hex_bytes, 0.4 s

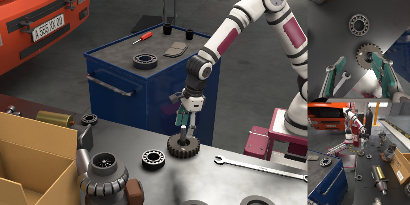R 121 785 1135, -14 99 -2, -29 -2 96, 72. Camera 924, 0 51 86, 100 0 0

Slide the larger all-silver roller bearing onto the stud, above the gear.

9B081092B77EB3A8DB4BB
